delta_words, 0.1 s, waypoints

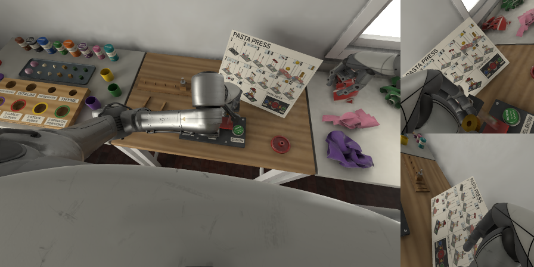R 434 427 353, 0 100 1, -45 -1 89, 14, tips 15 30 134, 17 72 136, 7 47 80, -11 44 72. L 98 519 324, 0 100 0, -63 0 -78, 19, tips 16 -32 134, 26 -68 136, 6 -67 135, -11 -46 60. Base. Head 9 66. Camera 1582, 0 91 41, 100 0 0

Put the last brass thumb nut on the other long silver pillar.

R right 0 tipaway 0 open 1t500500500i500500500m500500500r500500500 L right 18 up 3 away 18 cw 1 close 14t502480494i498512496m500509496r500501501 B500500500
